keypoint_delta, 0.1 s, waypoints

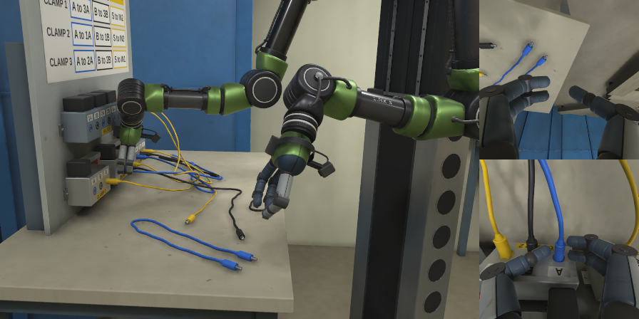R -321 338 1167, -15 99 -2, 13 0 -99, 22, tips 0 -20 129, 12 19 131, -12 19 130. L 43 273 693, -39 92 -4, 9 0 -100, 26, tips 0 22 129, 12 -21 131, -12 -21 130. Base. Camera 405, 0 25 97, 100 -1 0

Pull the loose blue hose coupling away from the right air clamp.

R504494500501500496500500505t500499500i500500500m500500500 L500500499500500502501500502t500500500i500500500m500500500 B500500500
